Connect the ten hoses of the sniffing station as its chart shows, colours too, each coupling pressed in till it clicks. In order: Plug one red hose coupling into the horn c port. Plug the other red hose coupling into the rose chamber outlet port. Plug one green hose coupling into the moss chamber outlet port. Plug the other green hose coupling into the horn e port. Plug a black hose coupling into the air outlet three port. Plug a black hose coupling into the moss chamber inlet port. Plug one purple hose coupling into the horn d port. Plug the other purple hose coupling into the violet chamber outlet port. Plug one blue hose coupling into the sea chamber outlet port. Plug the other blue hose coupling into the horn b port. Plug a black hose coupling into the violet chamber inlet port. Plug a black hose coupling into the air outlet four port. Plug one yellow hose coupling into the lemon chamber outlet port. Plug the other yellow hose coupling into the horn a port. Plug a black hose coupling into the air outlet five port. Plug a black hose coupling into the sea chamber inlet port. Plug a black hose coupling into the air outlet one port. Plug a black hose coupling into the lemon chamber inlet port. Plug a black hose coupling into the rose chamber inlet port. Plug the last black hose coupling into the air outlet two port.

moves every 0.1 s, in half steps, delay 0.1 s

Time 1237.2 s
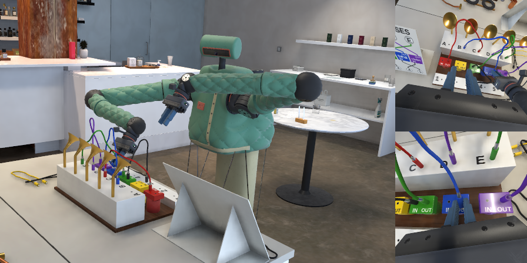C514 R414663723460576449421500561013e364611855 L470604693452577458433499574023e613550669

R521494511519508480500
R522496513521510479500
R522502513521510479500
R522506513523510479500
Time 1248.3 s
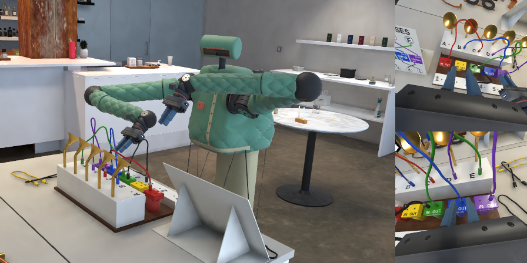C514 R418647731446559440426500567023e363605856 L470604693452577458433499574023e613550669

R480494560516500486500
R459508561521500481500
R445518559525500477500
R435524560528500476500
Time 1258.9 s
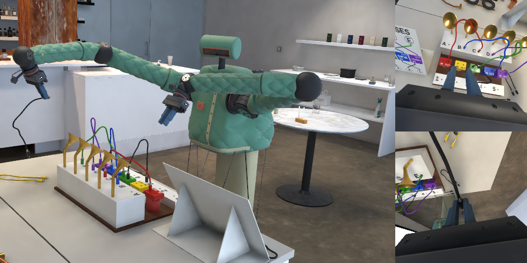C514 R331594744530588536424500565012e378543836 L470604693452577458433499574023e613550670

hold
hold
hold
hold
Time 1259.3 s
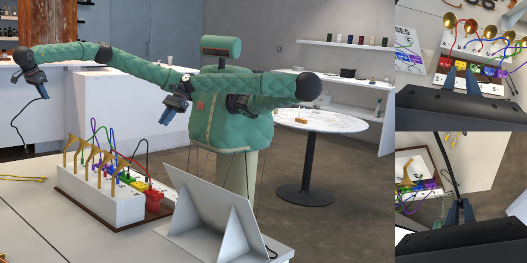C514 R331594744530588536424500565012e378543836 L470604693452577458433499574023e613550670

hold
hold
hold
hold
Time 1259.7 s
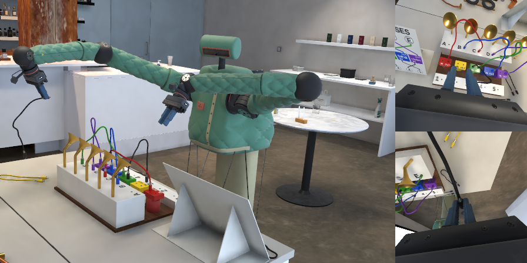C514 R331594744530588536424500565012e378543836 L470604693452577458433499574023e613550670

hold
hold
hold
hold
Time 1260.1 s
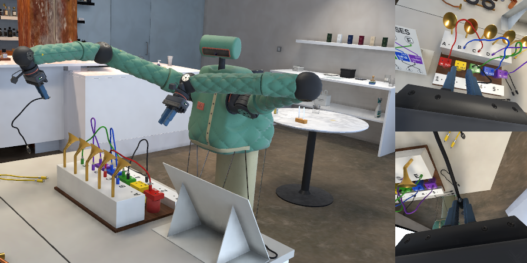C514 R331594744530588536424500565012e378543836 L470604693452577458433499574023e613550670

hold
hold
hold
hold
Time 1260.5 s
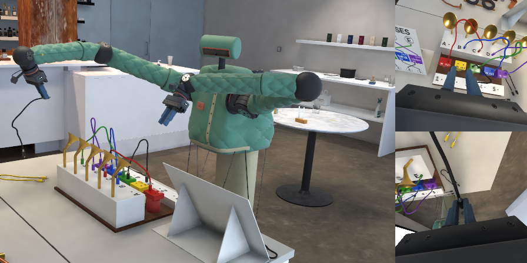C514 R331594744530588536424500565012e378543836 L470604693452577458433499574023e613550670

hold
hold
hold
hold
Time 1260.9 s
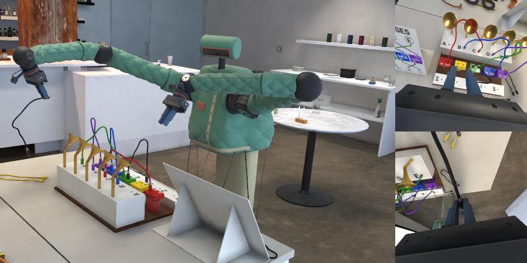C514 R331594744530588536424500565012e378543836 L470604693452577458433499574023e613550670

hold
hold
hold
hold
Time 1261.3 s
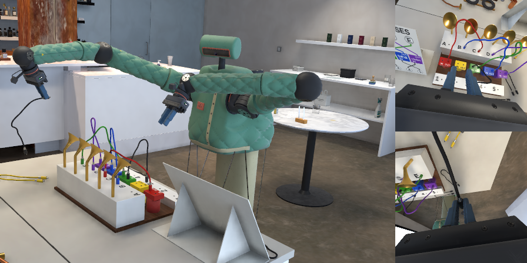C514 R331594744530588536424500565012e378543836 L470604693452577458433499574023e613550670

hold
hold
hold
hold
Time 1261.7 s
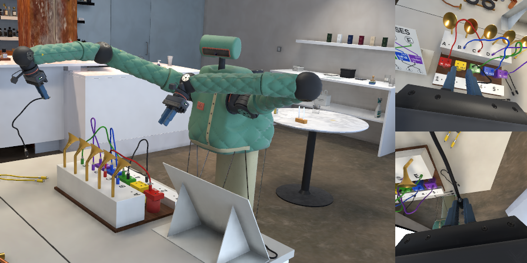C514 R331594744530588536424500565012e378543836 L470604693452577458433499574023e613550670

hold
hold
hold
hold
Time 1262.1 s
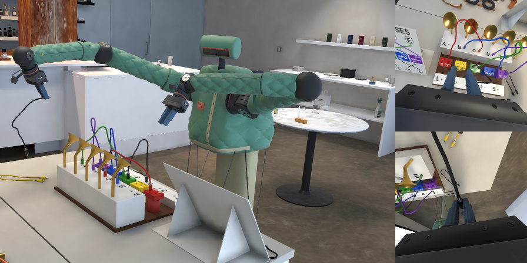C514 R331594744530588536424500565012e378543836 L470604693452577458433499574023e613550670

hold
hold
hold
hold
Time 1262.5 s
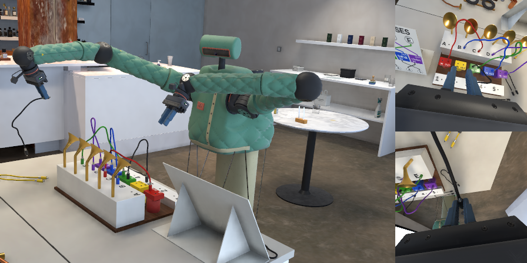C514 R331594744530588536424500565012e378543836 L470604693452577458433499574023e613550670

R507496507498498500500 L499496506
R513496510496498497500 L497494510500502500500
R520494513492498497500 L496494516500506500500
R526494516490498497500 L493492519500508498527
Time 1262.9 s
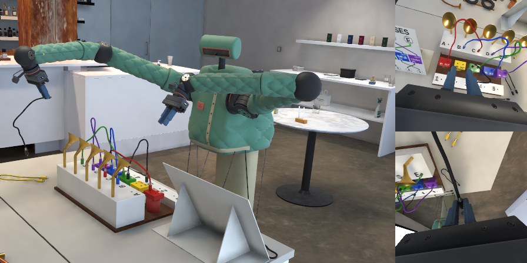C514 R332593745531589535424501564012e377543838 L470603694452577458434499575023e613550670

R538492519488496496500 L490490527500510498500
R549492523484494496500 L485488532500512498500
R563490529481494493500e485492561 L485490536500516498500
R570486534477492493500 L482488540500518498500
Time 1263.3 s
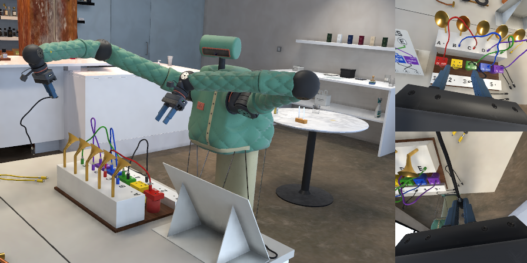C514 R341592748531591527421509561012e375540849 L468602699450578462440500580050e611548669

R578486537475492492500 L481484548500520498500
R584484538475490492500e486506583 L476482555502522498500
R590486539473490492500e488508583 L476482555502524498500
R593482539471488494500e490510585 L476484553500524500500
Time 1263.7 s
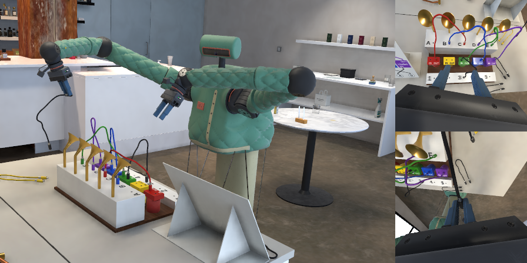C514 R357590755534593514418522553012e372538869 L463600708446579470452500588050e607546669

R597484542469488494500e490518587 L476482555500524500500
R597482542469488494500e492520584 L476482559500524500500
R591482541471490494500e495522576 L476482557500524500500
R591482541470490496500e496524572 L476482557502526500500e462484501
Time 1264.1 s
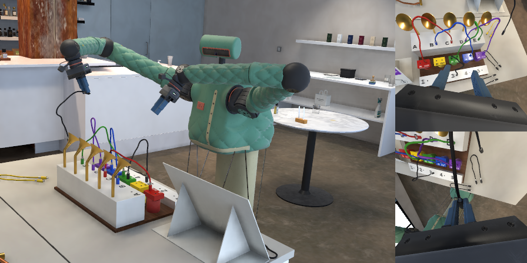C514 R376587763537593497415535540012e371539889 L458596719442579480467500594050e601542670

R593482539470490498500e498526570 L476484555502526502500e462486501
R595482540470488500500e501526569 L476482553500524502500
R593482539470488500500e503524565 L478484556500524502500
R590482535472490500500e504522557 L478482554499524504500
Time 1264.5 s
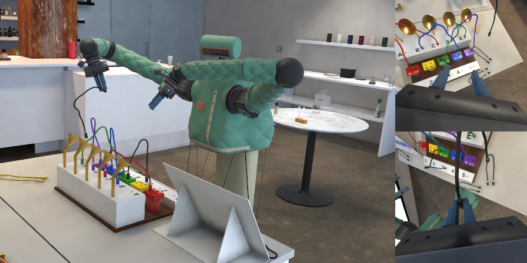C514 R395584771538590481413542526012e371543907 L453594731439579490484500599050e594538670

R591476527470490500500e503522549 L481484548499522504500
R590474519469490502500e504518541 L484486540500518502500
R594470509469490504500e504512529 L487486537500516502500
R593468501469490504500e502508514 L489488533502514502500
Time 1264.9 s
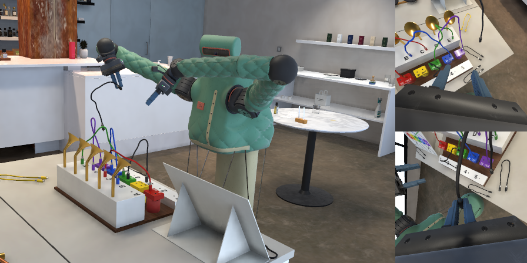C514 R413580776539585465411545511012e373547919 L449591740437578499499500600050e588536671

R590466490471490504500e500500502 L492490525500512502500
R581466483473492504500e499492492 L494492517500508502500
R574466474473492504500e499488482 L496494512500506502500
R569466471475494505500 L499496508
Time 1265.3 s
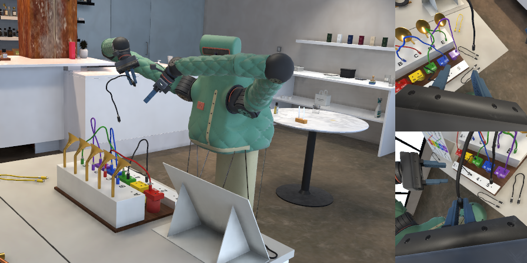C514 R430574774538578451409542496012e374546922 L447589745436577504506500600050e585534671

R561466470479494505500
R553468471481496505500
R540474475485496504500e500482474
R531482482488498502500
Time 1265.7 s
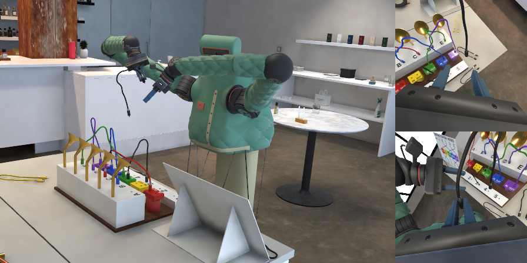C514 R441568768538572441408538487012e374542917 L446589746436577504507500600050e584534671

R524486489492498501500
R515490494494498501500
hold
L502498502
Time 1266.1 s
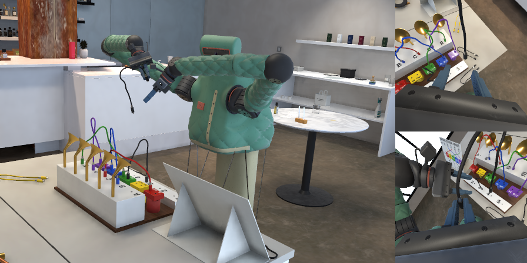C514 R445566765538569438408536483012e374540915 L446589746436577504507500600050e584534671

hold
hold
hold
hold
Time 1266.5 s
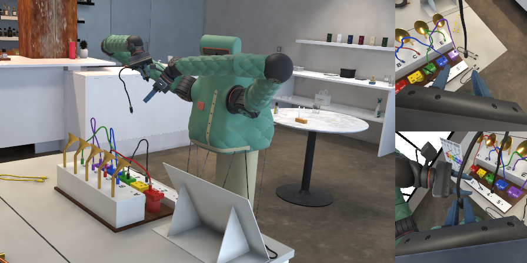C514 R445566765538569438408536483012e374540915 L446589746436577504507500600050e584534671

R504498499 L504498501
L504498499
R504496499 L504498499
hold
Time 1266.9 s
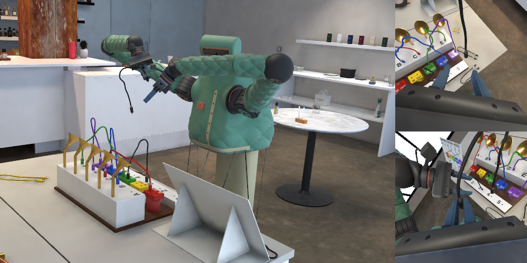C514 R445566765538569438408536483012e374540914 L447589745436577504507500600050e584535671

hold
hold
hold
hold
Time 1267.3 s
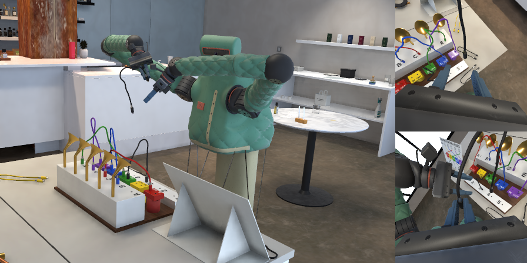C514 R445566765538569438408536483012e374540914 L447589745436577504507500600050e584535671

hold
hold
hold
hold
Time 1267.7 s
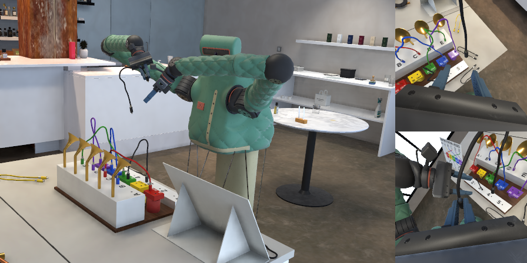C514 R445566765538569438408536483012e374540914 L447589745436577504507500600050e584535671

hold
hold
hold
hold
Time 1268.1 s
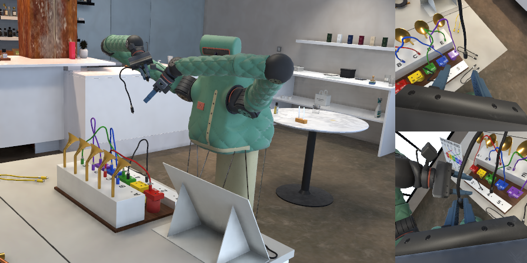C514 R445566765538569438408536483012e374540914 L447589745436577504507500600050e584535671

hold
hold
hold
hold
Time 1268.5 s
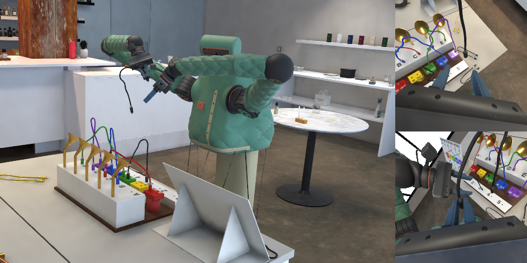C514 R445566765538569438408536483012e374540914 L447589745436577504507500600050e584535671

hold
hold
hold
hold
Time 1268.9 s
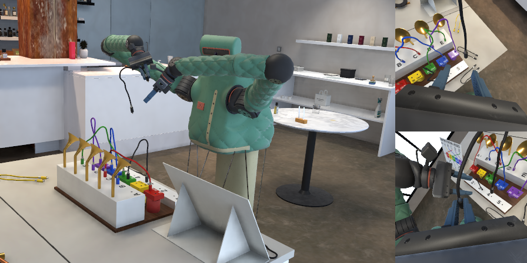C514 R445566765538569438408536483012e374540914 L447589745436577504507500600050e584535671

hold
hold
hold
hold
hold
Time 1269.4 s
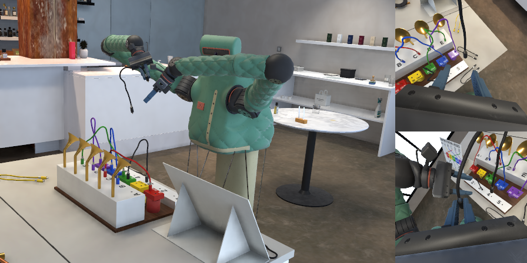C514 R445566765538569438408536483012e374540914 L447589745436577504507500600050e584535671

hold
hold
hold
hold
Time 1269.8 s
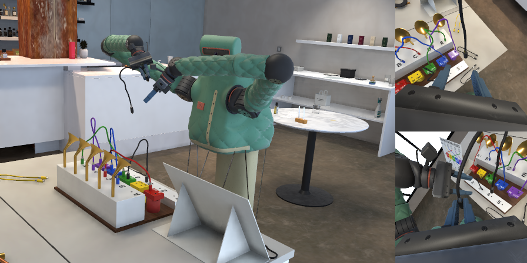C514 R445566765538569438408536483012e374540914 L447589745436577504507500600050e584535671

hold
hold
hold
hold
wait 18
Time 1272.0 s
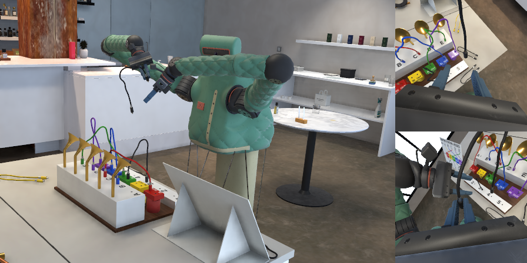C514 R445566765538569438408536483012e374540914 L447589745436577504507500600050e584535671

L502500502502498498500
L497504504505496497500
L493512509507490495500
L488518512509484491500
L484522516514478488500
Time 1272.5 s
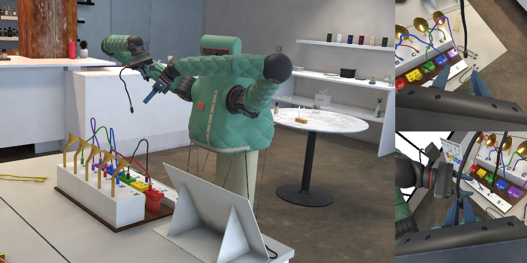C514 R445566765538569438408536483012e374540914 L446591746438578504504497600050e582534671

L481524518516476486500
L479528517516474486500
L477530519516474486500e434488509
R504498501 L476528515514476486500
